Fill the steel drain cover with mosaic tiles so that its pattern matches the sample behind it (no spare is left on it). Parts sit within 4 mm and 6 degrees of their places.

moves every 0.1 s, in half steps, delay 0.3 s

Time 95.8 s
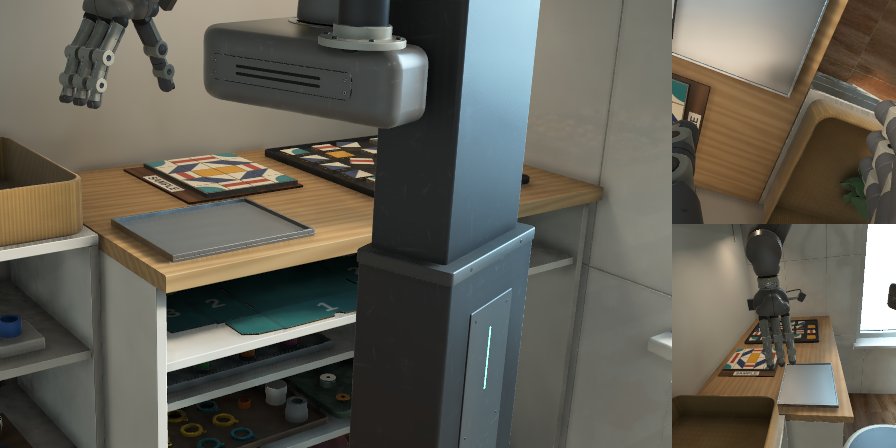C518 R422565630500600500444500417152t500408676i530590678m500590678r470590678e475422592

hold
B498500503
B493500509
B486500519
B479499528
R500498496 B473499537
B467499544
B462498552
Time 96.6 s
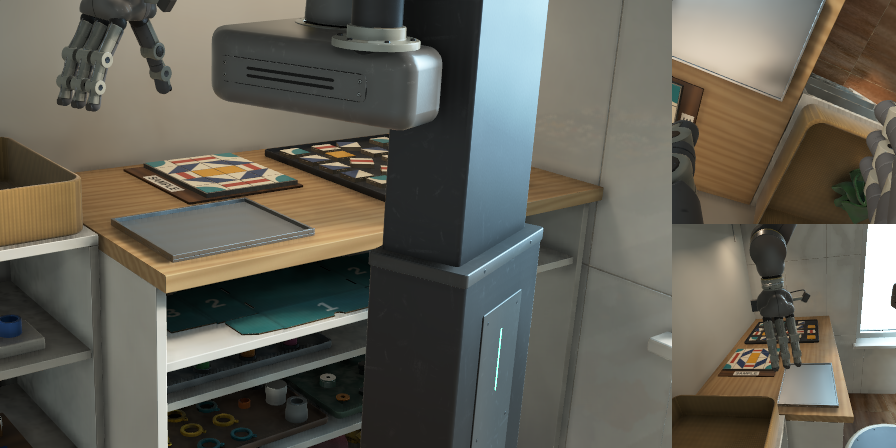C518 R422565622500600500449500414152t500408676i530590678m500590678r470590678e477422587

B456498560
B452497564
B448497570
R500500498 B445496574
B443496576
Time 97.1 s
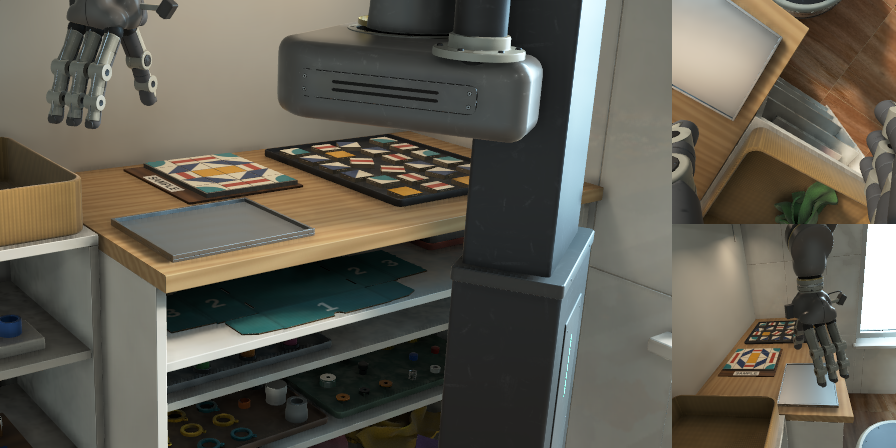C518 R427565589500600500467500405152t500408676i530590678m500590678r470590678e488422566

B442496578
B441496578
B441495579
B442495578
B444496574
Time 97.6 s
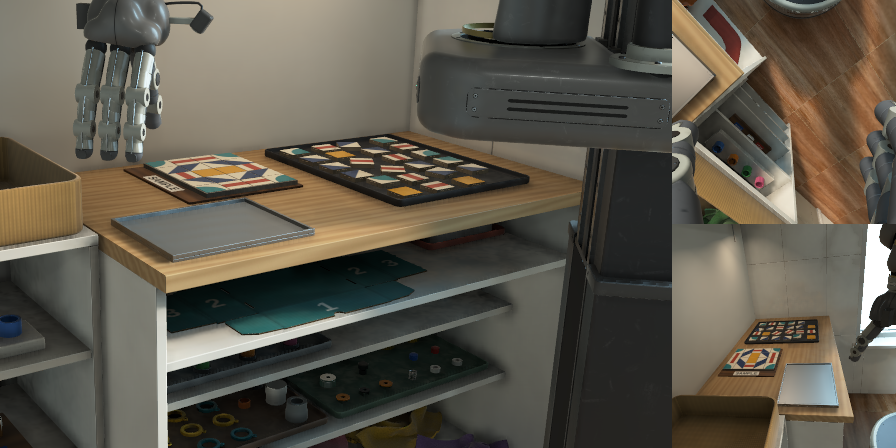C518 R445565545500600500497500400152t500408676i530590678m500590678r470590678e511422542

B447496569
B450496567
B454497561
B459497553
R498500504 B464498548
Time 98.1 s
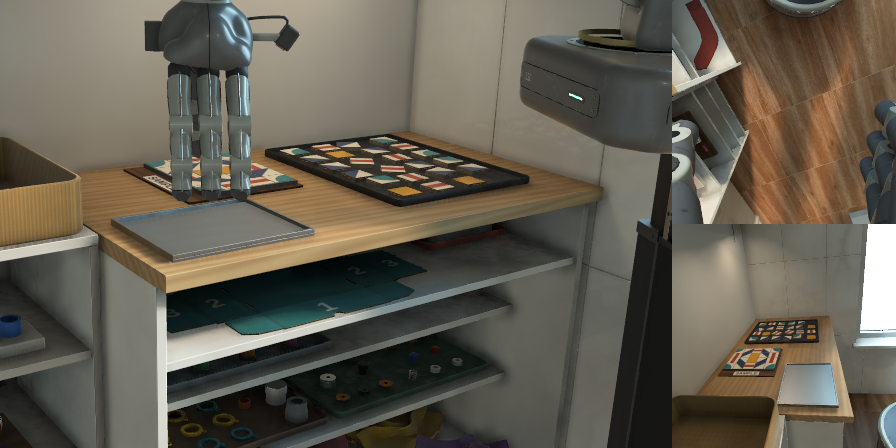C518 R475565510500600500526500403152t500408676i530590678m500590678r470590678e539422525

B469498540
B476498531
B483499522
R496502502 B489499514
hold
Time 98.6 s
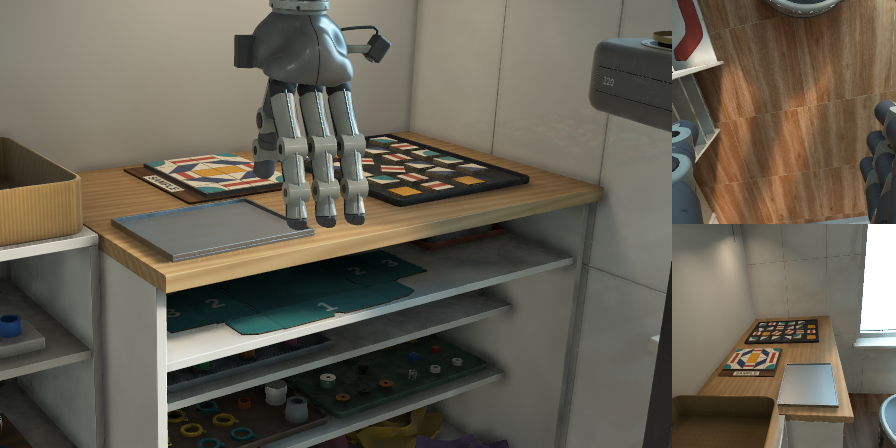C518 R498565494500600500542500409152t500408676i530590678m500590678r470590678e558422520

R500500502 B499499499
B497499491
B494499483
B491499474
R500500502 B489499466
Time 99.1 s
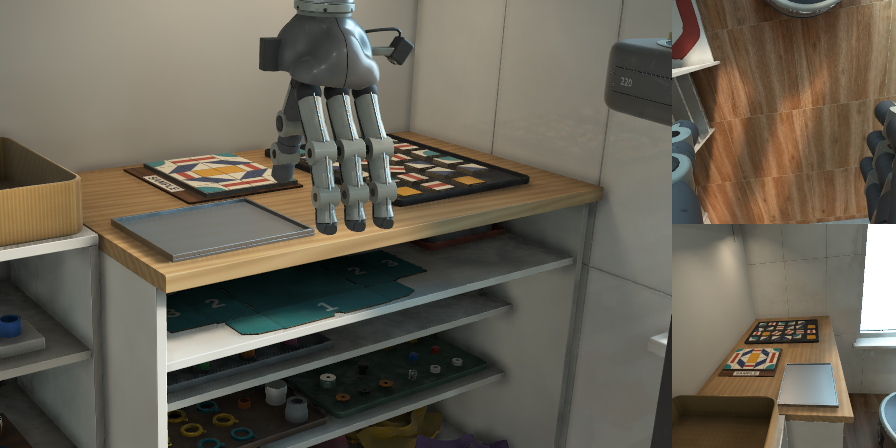C518 R501566494500600500543500410152t500408676i530590678m500590678r470590678e561422521

B487499457
R500500502 B485500450
B482500442
B480500436
B479501429
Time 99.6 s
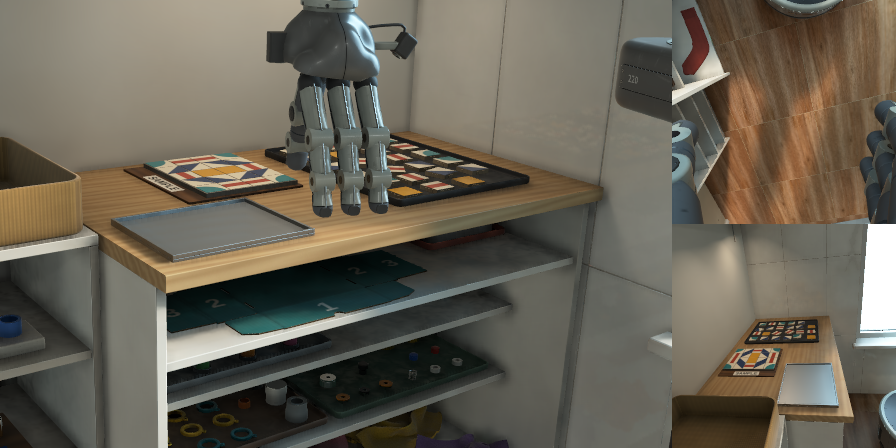C518 R502566510500600500533500406152t500408676i530590678m500590678r470590678e564422529

R500500502 B477501423
B475501420
B474502415
B474502411
B473502410
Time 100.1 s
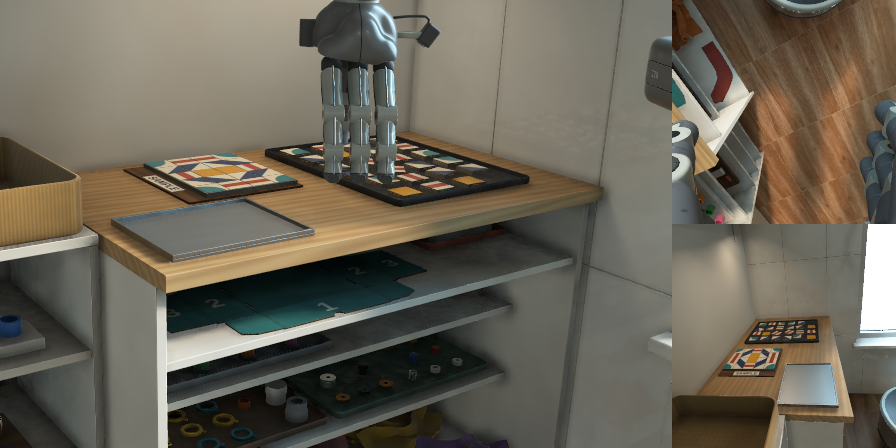C518 R513566548500600500508500400152t500408676i530590678m500590678r470590678e578422551

B472503410
B472503408
B472503411
B473503413
B473503415
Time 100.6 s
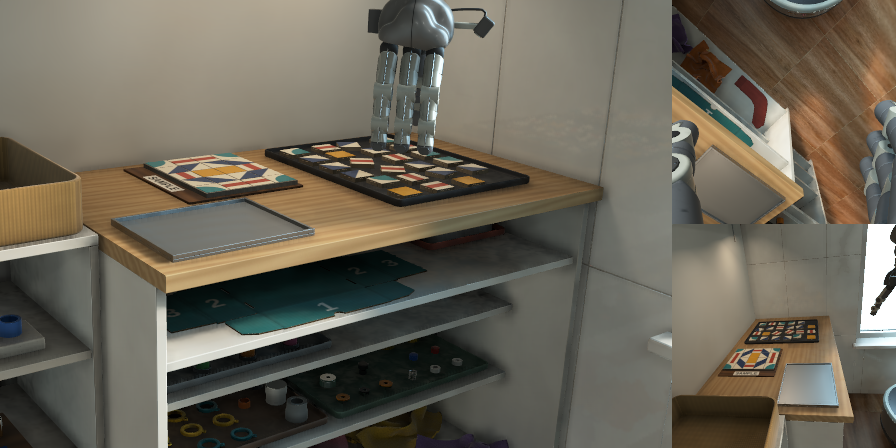C518 R537565588500600500476500403152t500408676i530590678m500590678r470590678e600422570

B474503419
B475503423
B476503428
B478503433
B480502440
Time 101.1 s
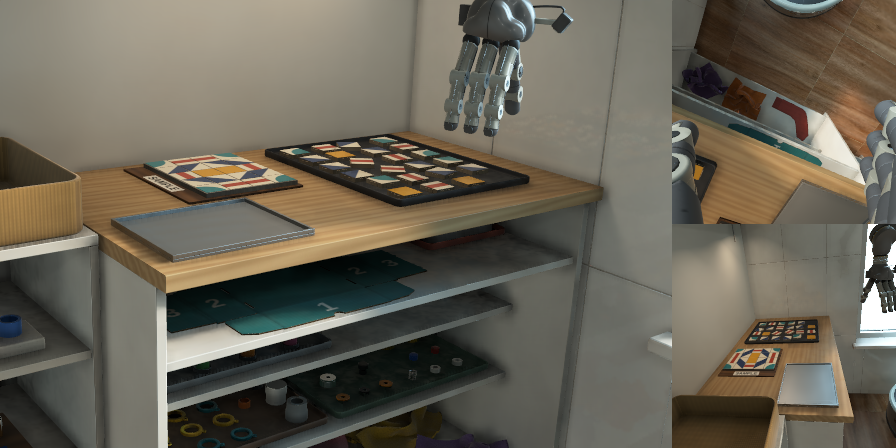C518 R572565618500600500447500415152t500408676i530590678m500590678r470590678e626422582

B482502447
R498500498 B483502452
B485502458
B488502466
R498500500 B491502473
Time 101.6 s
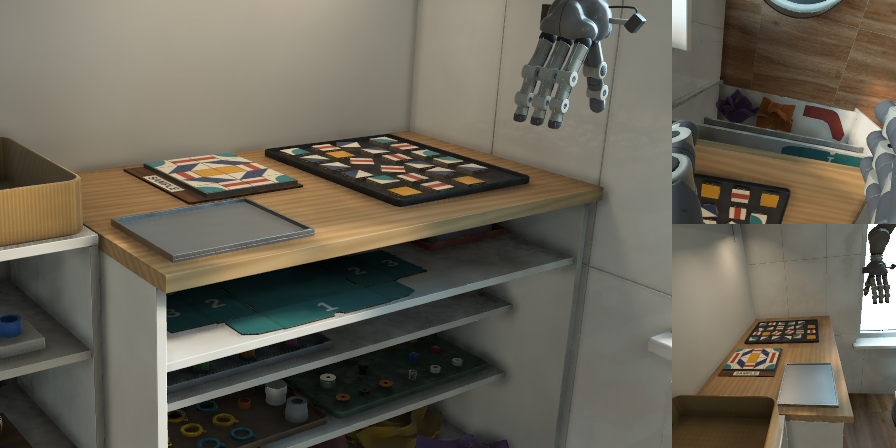C518 R602565632500600500429500429152t500408676i530590678m500590678r470590678e647422584

R496500500 B493502480
B495501487
B498501494
R498500500 B504501498
B512501499
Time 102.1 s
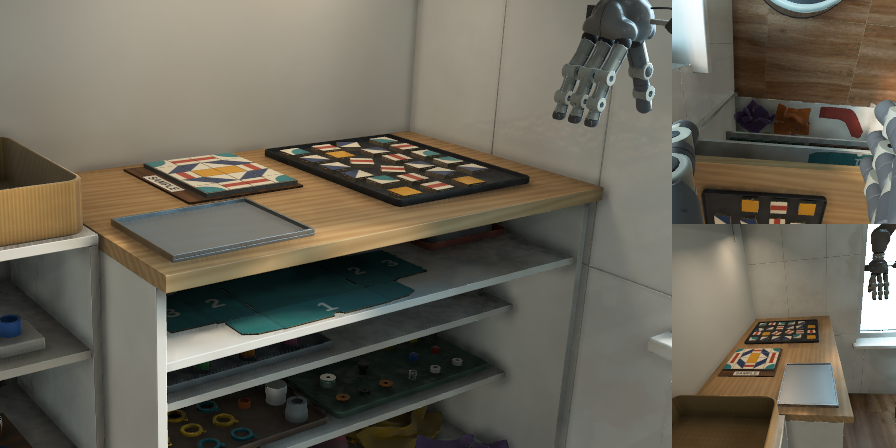C518 R616565635500600500423500436152t500408676i530590678m500590678r470590678e656422584

B520501498
B529501495
B537501493
B545501493
B551500493
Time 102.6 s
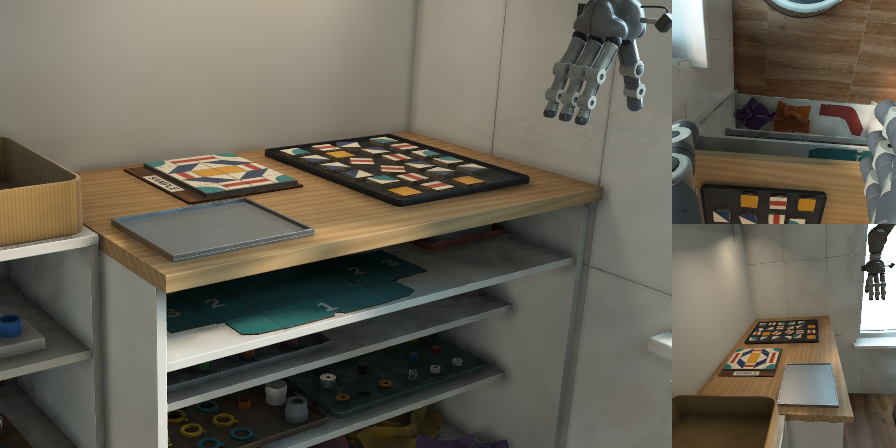C518 R610565641500600500423500436152t500408676i530590678m500590678r470590678e650422589

B557500493
B562500494
B565499494
B567499494
B568499496
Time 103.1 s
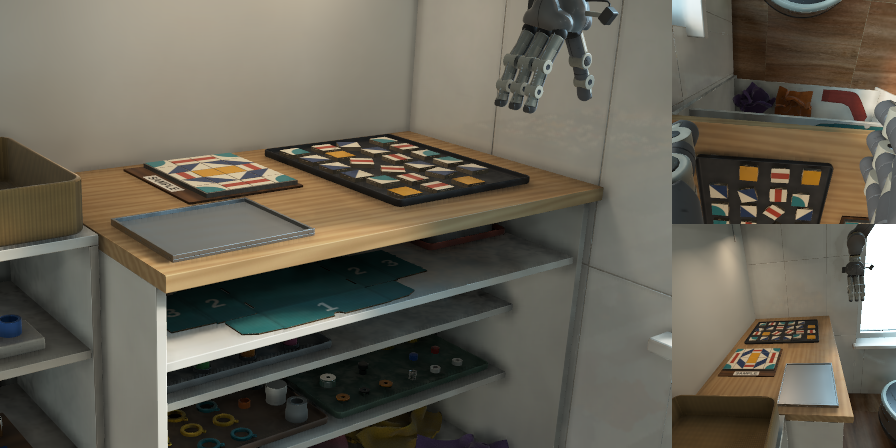C518 R593565660500600500423500436152t500408676i530590678m500590678r470590678e636422607

B568499497
B566499498
B563499499
B559499499
B554499499
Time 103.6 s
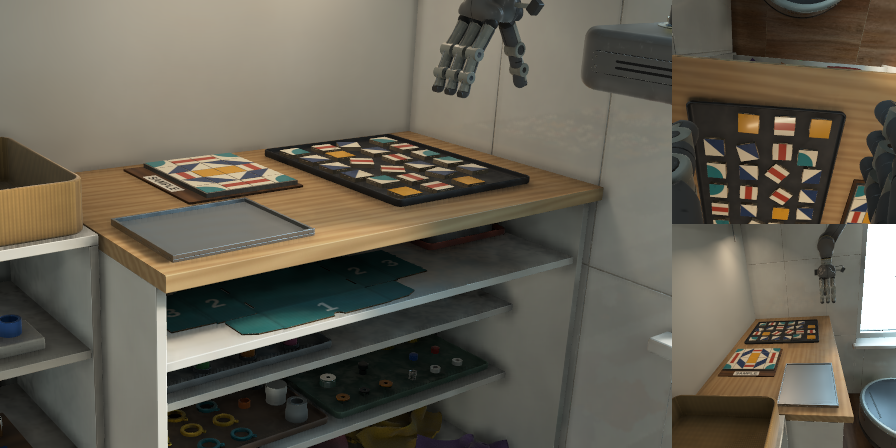C518 R568565693500600500423500436152t500408676i530590678m500590678r470590678e608422641

B548499500
B540499501
B532499502
B524499502
B516499502
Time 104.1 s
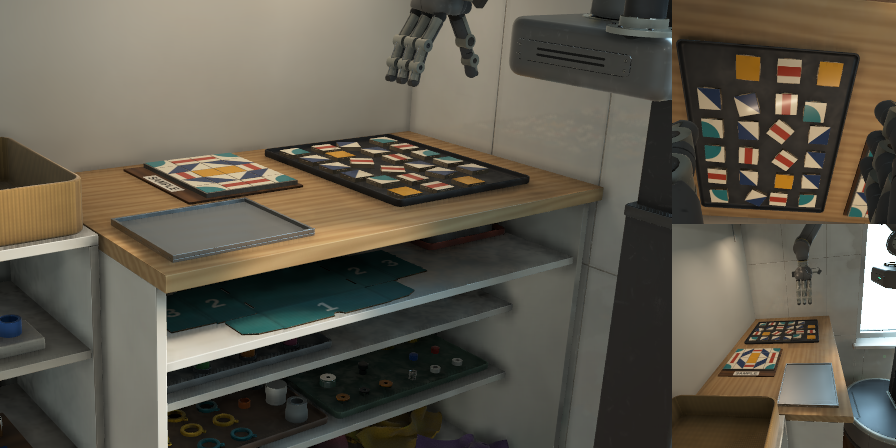C518 R550566715500600500423500437152t500408676i530590678m500590678r470590678e590422663

hold
hold
hold
hold
hold
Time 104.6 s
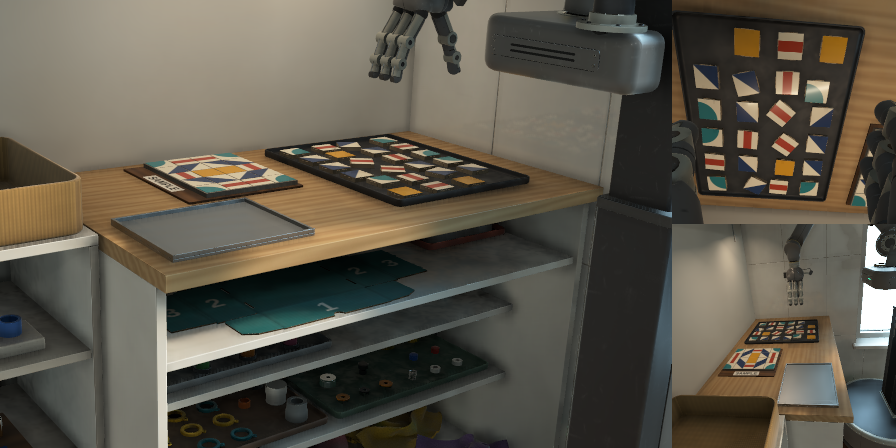C518 R545565720500600500423500437152t500408676i530590678m500590678r470590678e586422669

hold
hold
Ri500502499r500502499 B500500500
Ri500510495r500510495
Ri500520490r500520490
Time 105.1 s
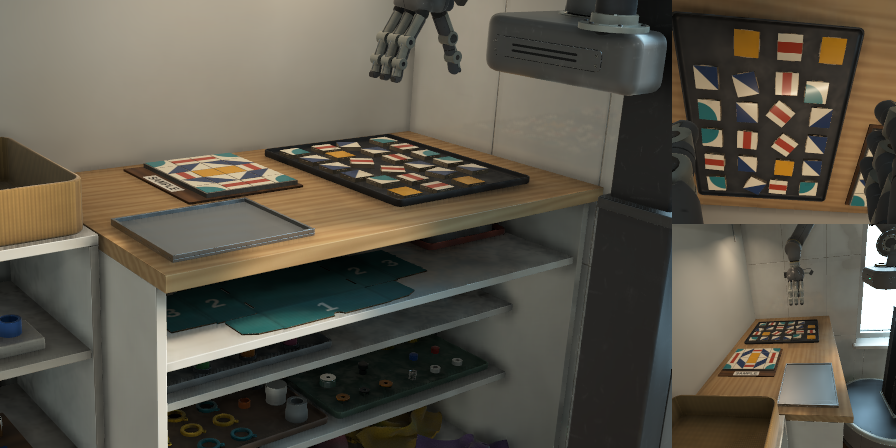C518 R545565720500600500423500436152t500408676i530590678m500590678r470590678e586422669

Ri500523487r500523487
Ri500524484r500524484
hold
Ri500509492r500509492
hold
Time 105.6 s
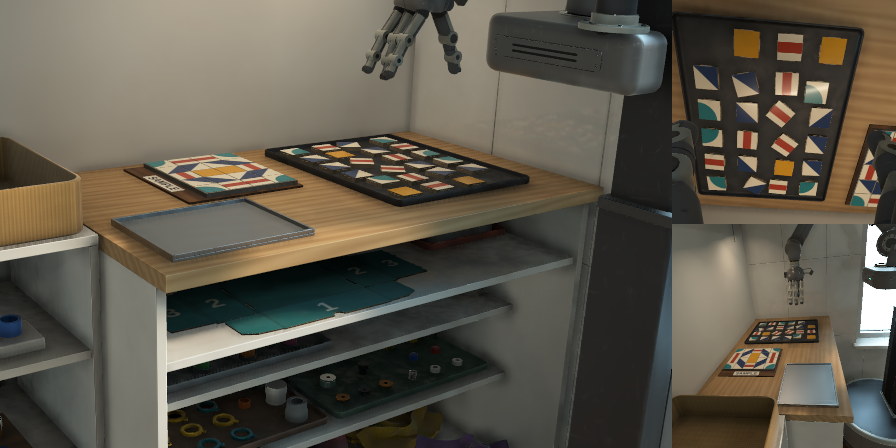C518 R545565720500600500423500436152t500407676i530616665m500590678r470616664e586422669

hold
R500502500
R500512500e500512500
R500528500e500528500
R500542500e500540502
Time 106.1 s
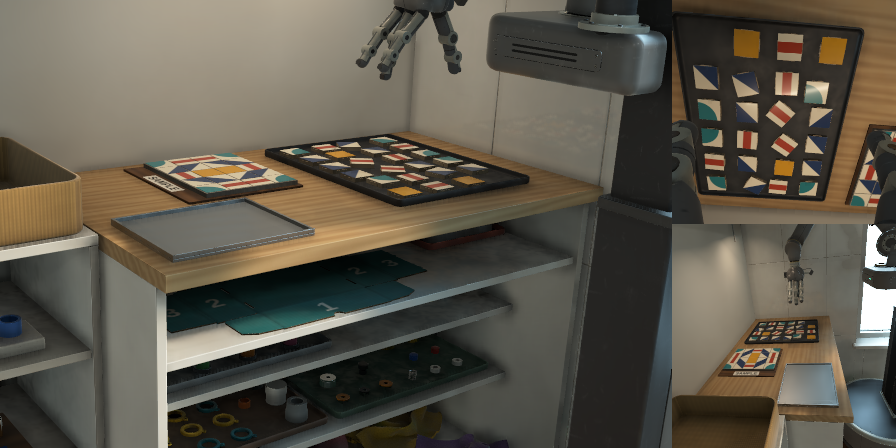C518 R545566720500600500423500436152t500407676i530624657m500590678r470624657e586422669

R500550500e497544506
R500546500e498542504
R500538500e500538500
R500536500e500536498
R500536500e500538498
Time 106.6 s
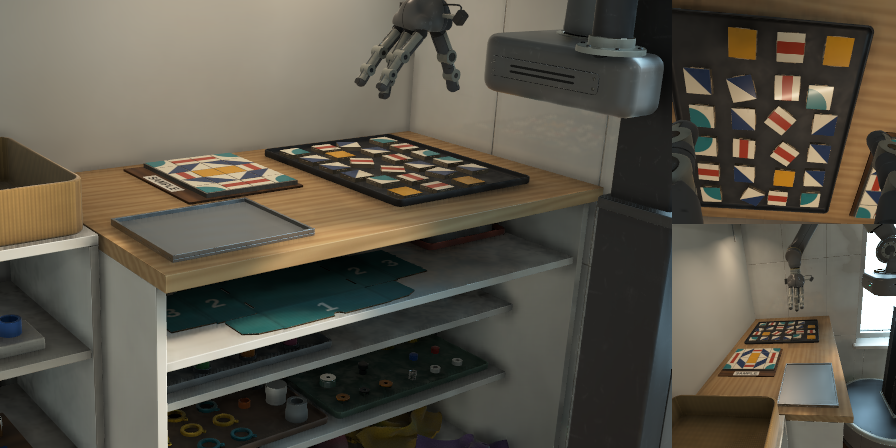C518 R545576720500600500423500437152t500407676i530624657m500590678r470624657e585430670

R500538500e500540498
R500540500e500540500
R500538500e500540500
R500536500e502538498
R500526500e505534493
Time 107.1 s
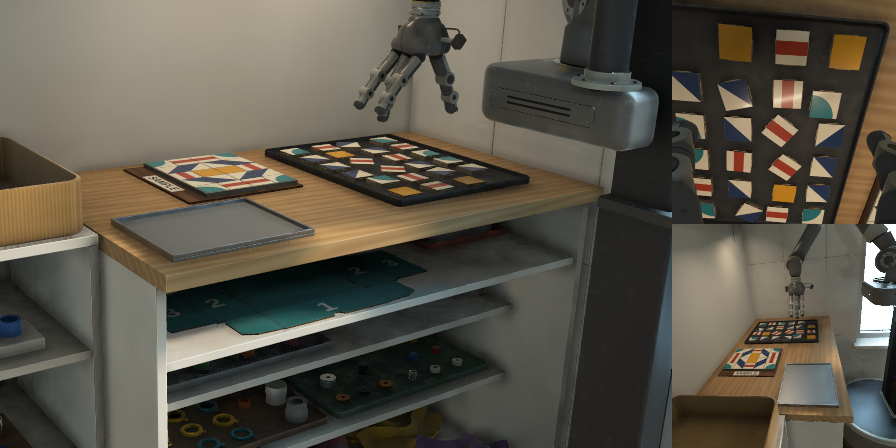C518 R545588720500600500423500437152t500407676i530624657m500590678r470624657e585443670

R500512498e503520492
hold
hold
hold
hold
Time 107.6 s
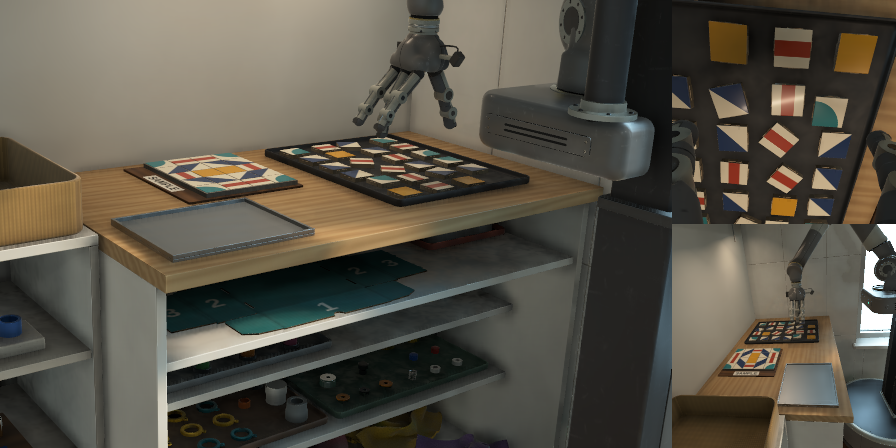C518 R545593720500600500423500436152t500407676i530624657m500590678r470624657e586450668

R502502502500504500500t500502500m500498500
R503504506500510500500t500511500m500489500
R505506509500520500500t500512500m500488500
R507508513500530500500t500510499m500489499
R510508517500542500500t500508499m500490499
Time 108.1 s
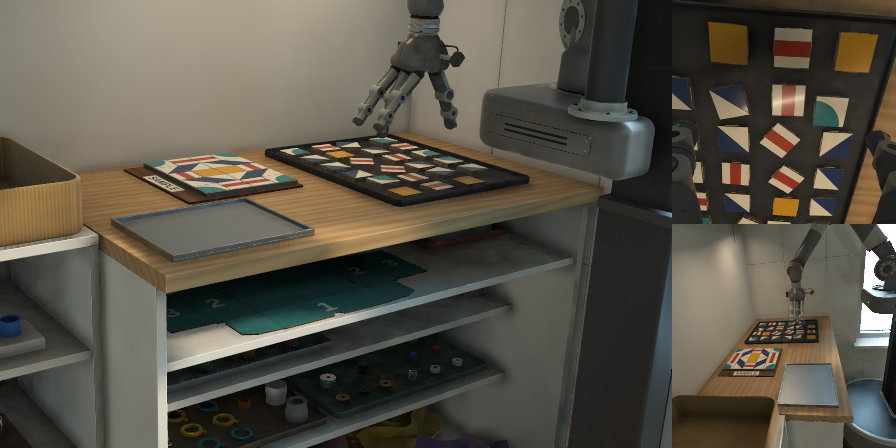C518 R546594721500600500421500439151t500411677i530624657m500586679r470624657e585450669

R514510522500550500500t500507500m500489500
R515512524500554500500t500507500m500488500
R513512524500554500500t500507500m500488500
R513512524500552500500t500507500m500488500
R513512524502552500500t500508499m500488500
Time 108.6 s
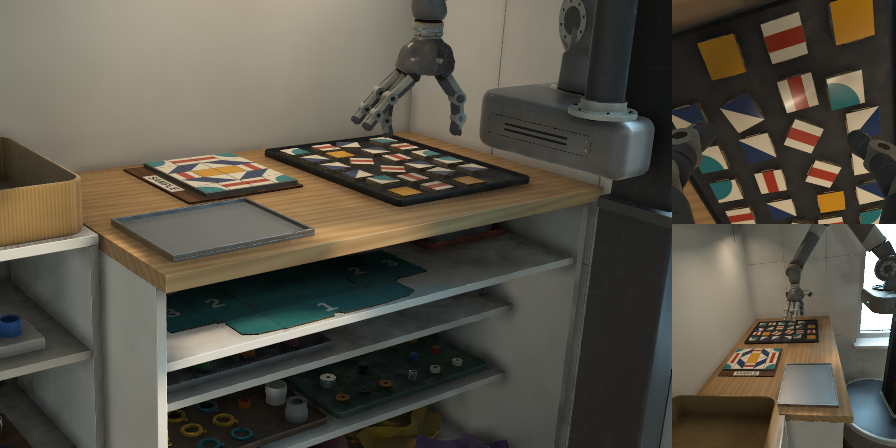C518 R549596726500600500403500477118t500425676i530624657m500567678r470624657e583452671

R514512522500554500500t500508499m500488500
R514512522500554500500t500509500m500488496
R513512524500552498500t500509500m500488490
R514512522500552498500t500510500m500487483
R514512522500552500500t500510500m500495493
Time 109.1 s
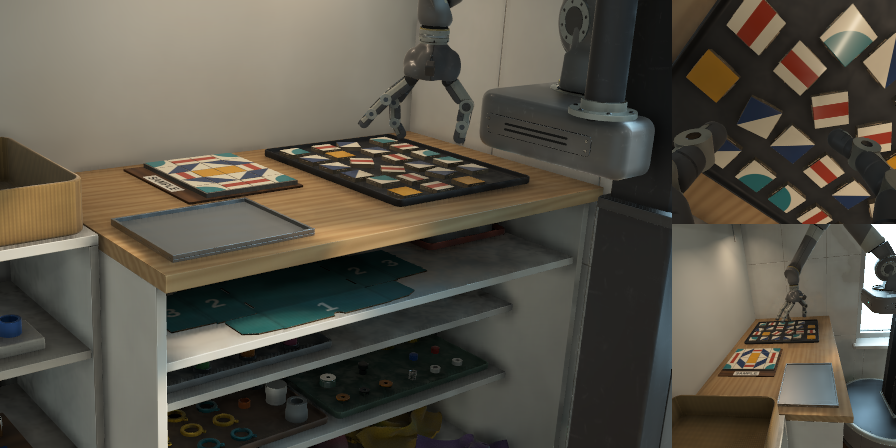C518 R552600732500600500404500529088t500436676i530624657m500548677r470624657e579455674

R513510524502552500500t500510500m500496493
R515512524502554500500t500512493
R513512524500554500500t500512488
R513512524500552500500t500512484
R513512524500552500500t500508494i500499501m500497498r500499501
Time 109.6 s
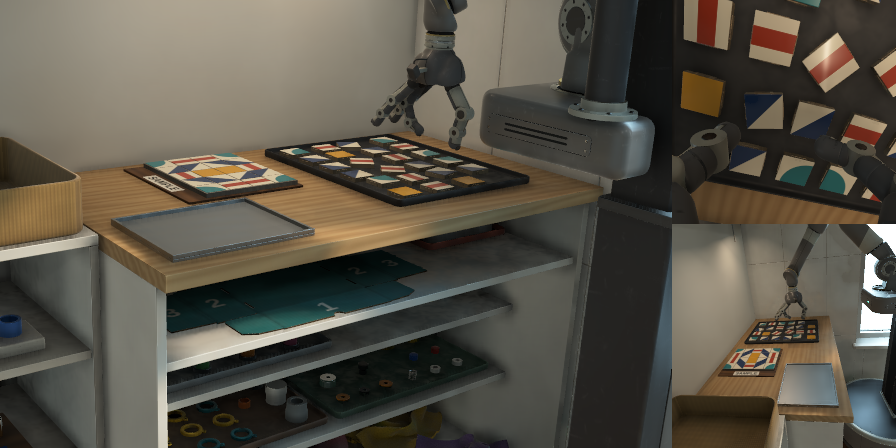C518 R556603739500600500431500573060t500451675i530624657m500535662r470624657e575459677

R514510522500552500500t500506503i500497503m500489496r500497503
R514512522500552500500t500497503i500501500m500501500r500501500
R513512524502552500500t500499494i500501499r500501499
R514512522500552500500t500499494i500501499r500501499
R513510524500554500500
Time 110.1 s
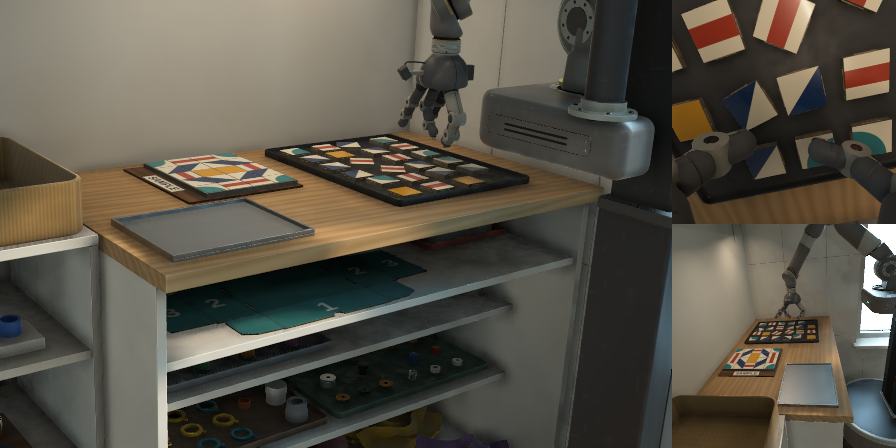C518 R560606745500600499476501597041t500464666i530624658m500528659r470624658e571464680

R513512524500554500500t500500499
R513512524502552500500t500500499
R514512522502552500500
R513510524500552500500
R513512524500552500500
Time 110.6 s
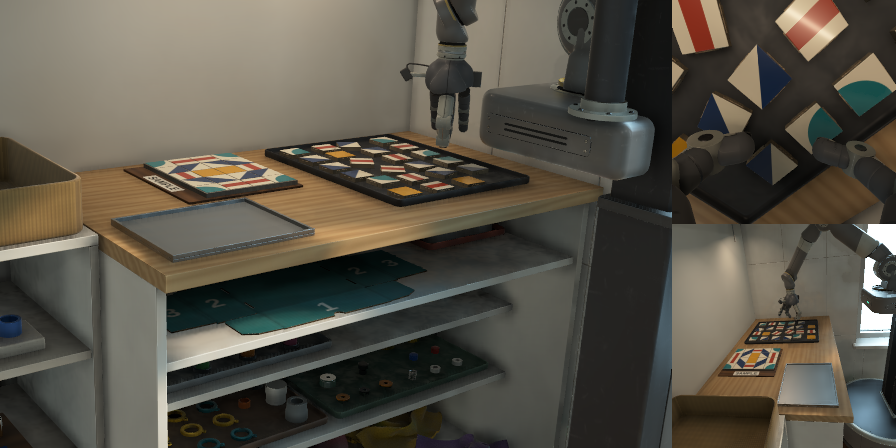C518 R564610752500600499528501596048t500463659i530624657m500534660r470624657e567470684

R512512522500550500500
R512510518500544500500
R510506515502534500500
R507506511500526500500
R505504509500518500500
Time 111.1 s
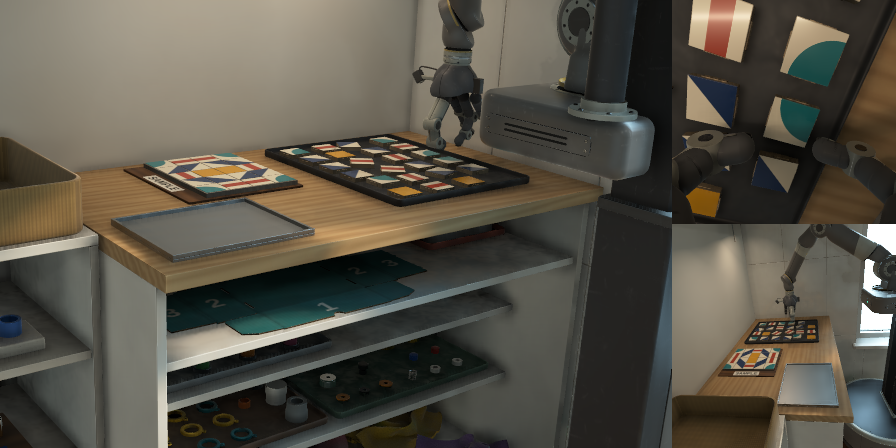C518 R567612758499600499570501572048t500463658i530624657m500534660r470624657e563476687

R504502504500510500500
R502500502
R500500500502502500500
hold
R500500500500500500500
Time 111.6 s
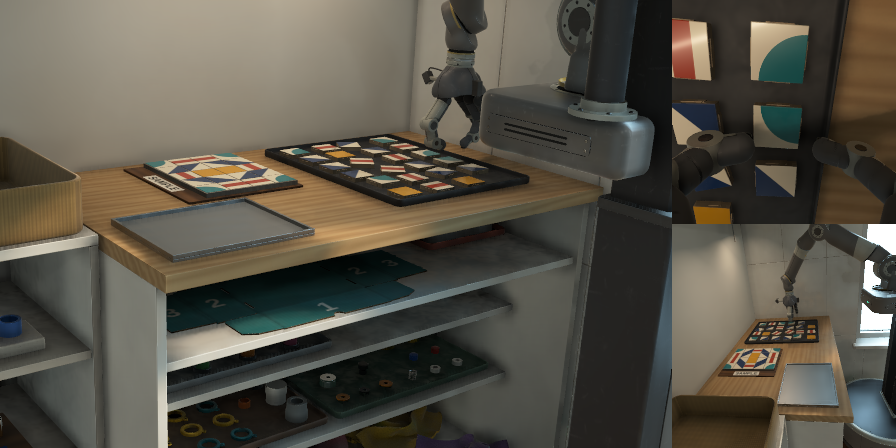C518 R569613760499600499580502560048t500463658i530624657m500534660r470624657e562478688

hold
hold
R496510498
R493522493
R493526493
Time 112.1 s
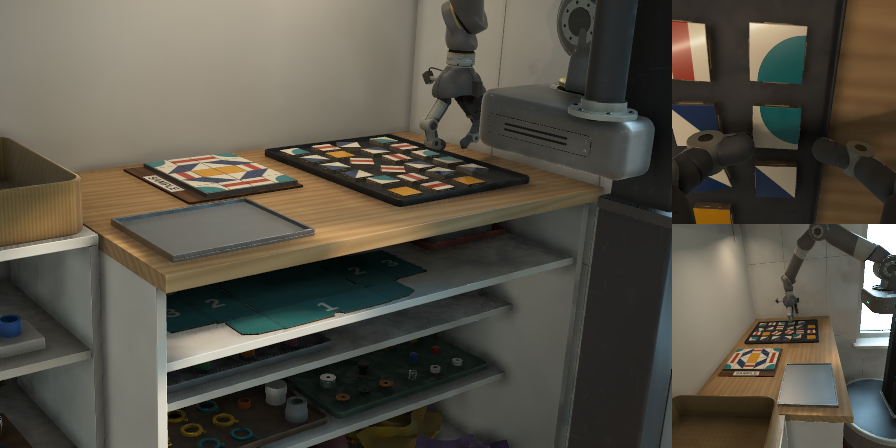C518 R569614760499600499580501559048t500463658i530624657m500534660r470624657e562478688

R493524495500500498500
R496518496
R496514498
hold
R496504498
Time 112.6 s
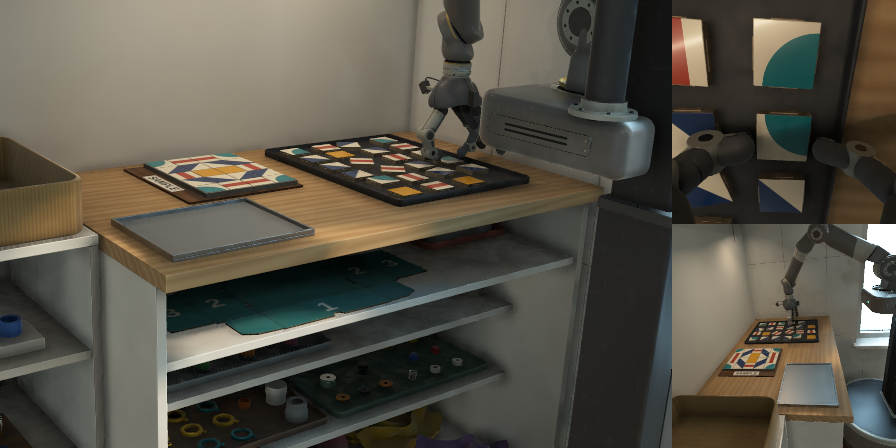C518 R567620758500600499580501559048t500463658i530624657m500534660r470624657e560481689

R495502495
R495502495
hold
hold
hold
